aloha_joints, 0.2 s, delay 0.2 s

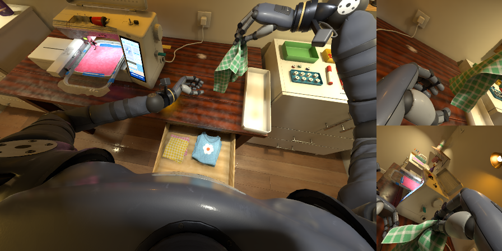R joints 63 42 -44 96 109 -59 -36, 554 -72 537, 12 51 -85, 19 83 52, 0, tips 14 44 125, 21 54 126, 1 51 127, -13 47 122, -28 49 110. L joints 33 48 -66 117 -15 -27 147, 510 30 350, 23 -93 -30, -97 -24 0, 32, tips 14 -24 124, 21 -71 125, 4 -70 125, -13 -71 121, -27 -72 110. Torso joints 659. Base. Camera 110 11 803, 41 8 -91, 19 -98 0
[0.582, 0.833, -1.152, 2.048, -0.258, -0.465, 2.558, 0.33, 0.014, -0.024, 0.124, 0.021, -0.071, 0.125, 0.004, -0.070, 0.125, -0.013, -0.071, 0.121, -0.027, -0.072, 0.110, 1.099, 0.724, -0.772, 1.682, 1.901, -1.037, -0.630, 0.00, 0.014, 0.044, 0.125, 0.021, 0.054, 0.126, 0.001, 0.051, 0.127, -0.013, 0.047, 0.122, -0.028, 0.049, 0.110, 0.659, 0.000, 0.000, 0.000]

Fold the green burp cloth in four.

[0.604, 0.829, -1.165, 2.034, -0.236, -0.444, 2.546, 0.33, 0.015, -0.024, 0.124, 0.021, -0.071, 0.125, 0.004, -0.071, 0.125, -0.013, -0.071, 0.121, -0.027, -0.073, 0.110, 1.104, 0.697, -0.761, 1.629, 1.947, -1.095, -0.701, 0.00, 0.021, 0.086, 0.102, 0.019, 0.031, 0.115, 0.006, 0.037, 0.119, -0.013, 0.047, 0.122, -0.028, 0.049, 0.110, 0.659, 0.000, 0.000, 0.000]
